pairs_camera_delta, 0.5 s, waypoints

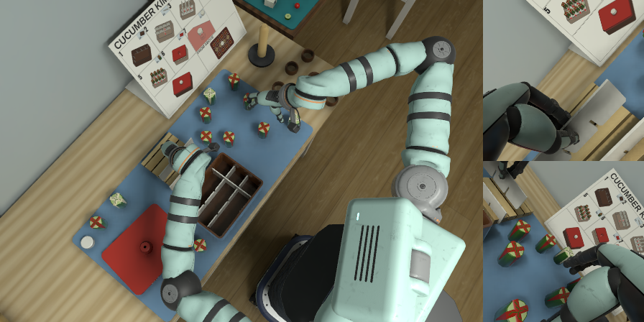R 66 -135 1037, -1 32 95, -89 -44 14, 81, tips 13 -10 103, 18 89 104, 3 90 105. L -185 -8 1057, -1 31 95, 77 60 -19, 0, tips 13 -34 104, 18 -46 105, 3 -45 106. Base. Camera 1105, 1 -31 -95

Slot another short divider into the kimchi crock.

R: position x=+0 y=+0 z=+0 thumb thumb_x=+0 thumb_y=+0 thumb_z=+0 index index_x=+0 index_y=+0 index_z=+0 | L: position x=+66 y=+38 z=-44 rotation rx=-0.7 ry=+13.9 rz=+41.5 thumb thumb_x=+1 thumb_y=-9 thumb_z=-3 index index_x=+0 index_y=+5 index_z=-2 middle middle_x=+0 middle_y=+4 middle_z=-2 | base forward=+0 left=+0 turn_left=+0.0
